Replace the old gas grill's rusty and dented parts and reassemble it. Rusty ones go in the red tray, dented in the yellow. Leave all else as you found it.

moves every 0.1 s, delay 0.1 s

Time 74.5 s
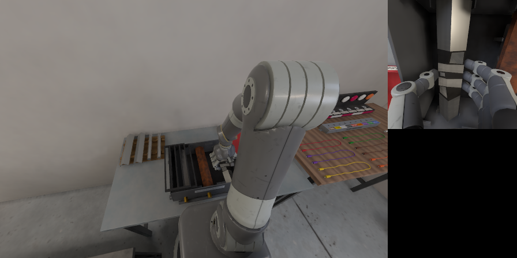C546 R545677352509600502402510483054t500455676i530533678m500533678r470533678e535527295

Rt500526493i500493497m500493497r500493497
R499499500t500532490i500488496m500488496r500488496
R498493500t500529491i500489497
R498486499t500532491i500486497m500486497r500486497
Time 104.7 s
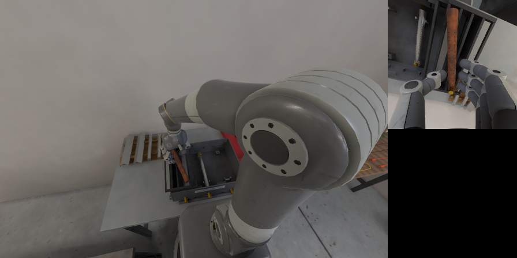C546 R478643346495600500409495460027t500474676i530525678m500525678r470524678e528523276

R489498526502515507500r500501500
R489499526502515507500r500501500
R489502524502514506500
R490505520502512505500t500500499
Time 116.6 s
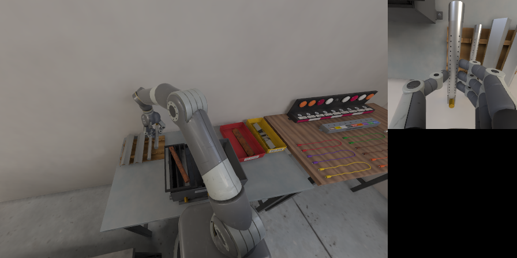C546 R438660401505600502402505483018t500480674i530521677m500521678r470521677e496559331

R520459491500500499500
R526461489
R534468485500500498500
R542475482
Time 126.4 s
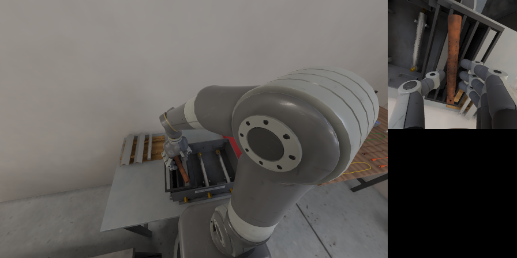C546 R480652341498600499411497454033t500470676i530527678m500527678r470528678e528524277

R500507500t500504500i500496500m500495500r500495500
R500504500t500512500i500488500m500488500r500487500
R500502500i500488500m500488500
R500501500t500503499i500498499m500498499r500498499
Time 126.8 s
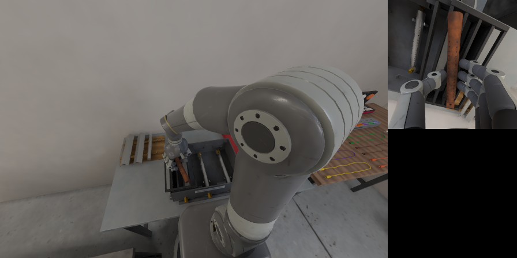C546 R480655341498600499411497454021t500476676i530521678m500521679r470521679e527524279

Rt500512495i500495497m500495497r500495497
Rt500523489i500490495m500489495r500489495
Rt500528487i500486495m500486495r500486495
Rm500486495r500486495
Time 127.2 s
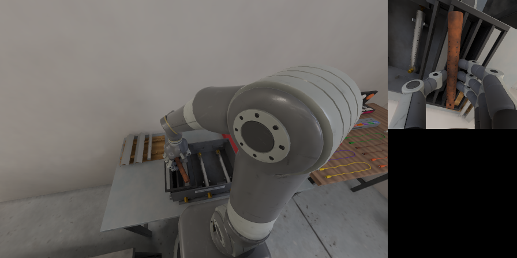C546 R480655341498600499411497454019t500478675i530520678m500520678r470520678e527524279

Ri500485495m500484495r500485495
R500498500m500484494r500484494
R500492500
R502485501
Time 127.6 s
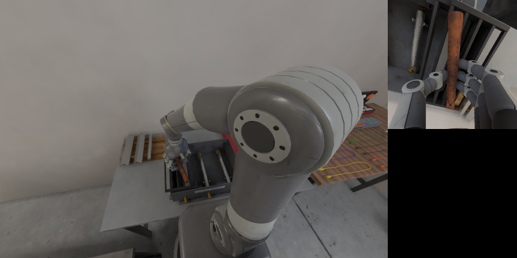C546 R480654341498600499411497454018t500478675i530520678m500520678r470520678e527524279

R511483506
R522484513499501501500
R531489520499502501500
R536492524500503501500
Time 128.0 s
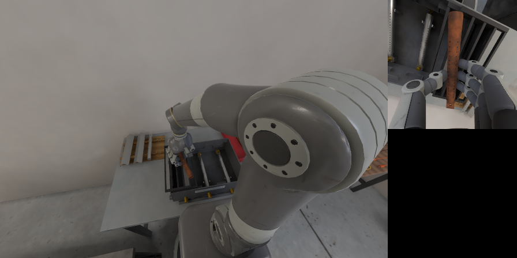C546 R486647345496600498411496455018t500478675i530520678m500520678r470520678e529523275

R540495525499503501500
R543497527499503501500
R545498529500503500500
R545498528500503500500
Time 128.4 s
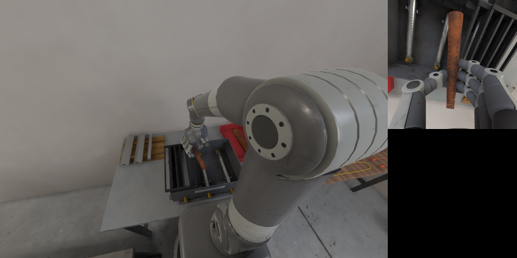C546 R504646356494600498409494459018t500478675i530520678m500520678r470520678e531524277

R544499528500503501500
R545500528500503501500
R545501528500503500500
R544501528500503500500
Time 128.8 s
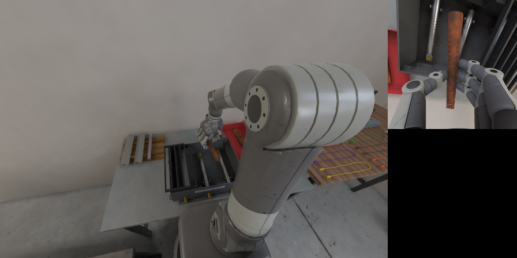C546 R525646369492600497407492463018t500478675i530520678m500520678r470520678e533525285

R544502528500503501500
R545504528499503501500
R544506528500503500500
R543508527500503500500
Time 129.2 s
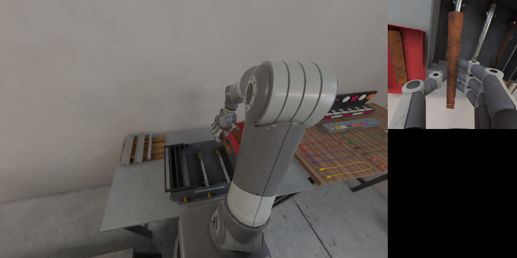C546 R542647380491599497406490467018t500478675i530520678m500520678r470520678e537528298

R543510527500503501500
R544513527500503501500
R542518526500503500500
R539522525500503500500
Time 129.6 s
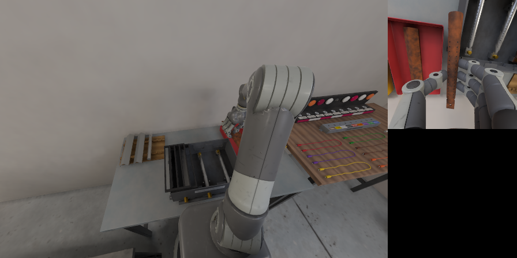C546 R561651392489599496405488471018t500478675i530520678m500520678r470520678e544535312

R535529522501503501500
R531535519
R522537514501501500500
R512536509
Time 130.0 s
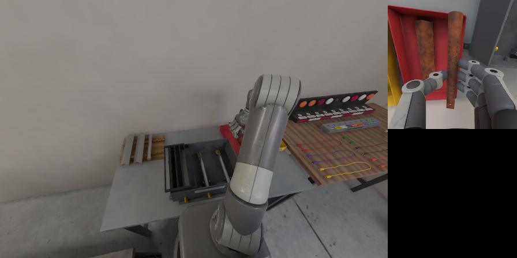C546 R579666403487599496404487475018t500478675i530520678m500520678r470520678e553546326

R505528505501501499500
R502518502
R499508500
R499502499500500500500
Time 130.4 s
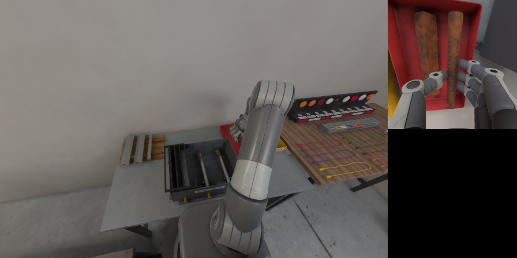C546 R582678405488599497404487476018t500478675i530520678m500520678r470520678e557552332

hold
hold
hold
R500507501
R500516501500501500500
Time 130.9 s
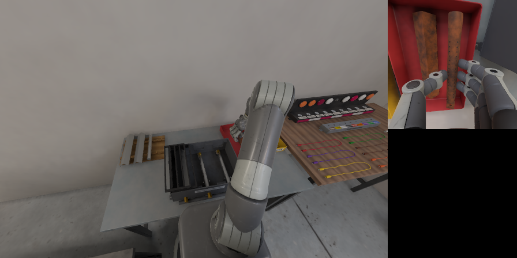C546 R582678405488599497404487476018t500478675i530520678m500520678r470520678e557553333

R501524501
R500526500
R500523499
R500518500
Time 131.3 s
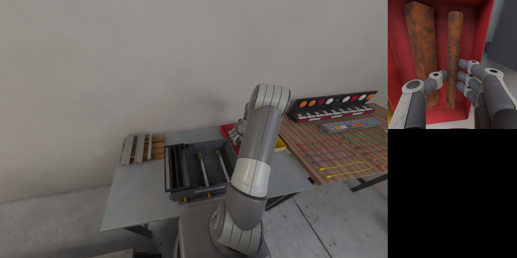C546 R582689405487599497404487477018t500478675i530520678m500520678r470520678e559557336

R503514500500500499500
R506511501
R510506502500500498500
R513501503501500497500
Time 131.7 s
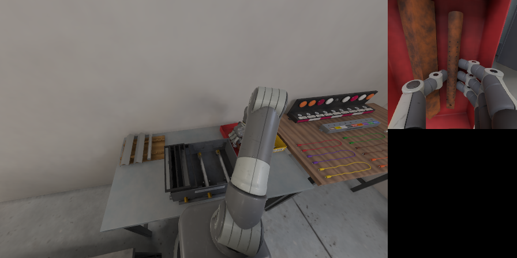C546 R583695405488599496403488477018t500478675i530520678m500520678r470520678e561561339

R515501504501500496500
R516501504501500496500
R513501503501500497500
R510501502t500520492i500488496m500488496r500488496
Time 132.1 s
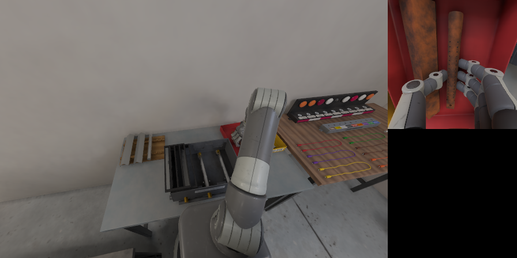C546 R590695407494600498403494477018t500478675i530520678m500520678r470520678e561562340

R507501501500500499500t500507498i500496499m500496499r500496499
Rt500499500i500501500m500501500r500501500
R501501500t500498500i500502500m500502500r500502500
Rt500496500i500503500m500502500r500502500
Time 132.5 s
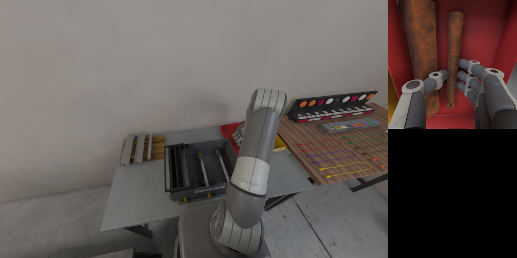C546 R592695407495600498403495477021t500478675i530522679m500522678r470522678e562563341

hold
Ri500501499m500501499r500501499
Rt500496500
R500494500t500496501
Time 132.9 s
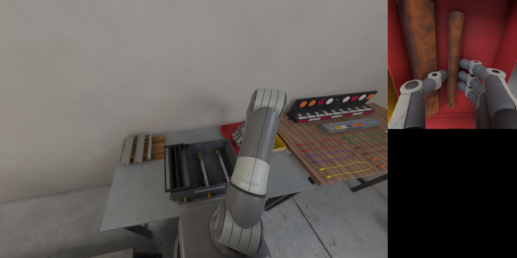C546 R592695407495600498403495477024t500476674i530524678m500524678r470524678e562563341

R500486500e494493497
R500477500t500499501i500501500m500501500r500501500
R499472500
R498465500
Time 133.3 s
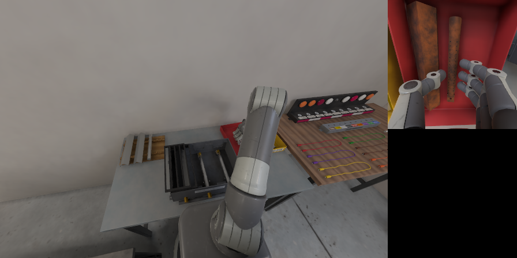C546 R593690407495600498403495477028t500473675i530525678m500524678r470524678e560560339

R497460500t500499500
R490458499r500501500
R482461498
R473466498
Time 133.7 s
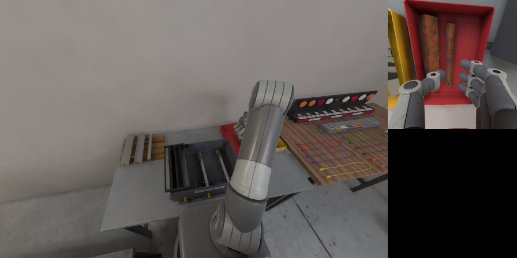C546 R589671407495600499403495477029t500472675i530525678m500525678r470525678e556552332

R467472497499501500500t500497500i500504500m500504500r500504500
R459478496t500488500i500512500m500512500r500512500
R453481496t500485500i500515500m500516500r500515500
R449485496500500500500
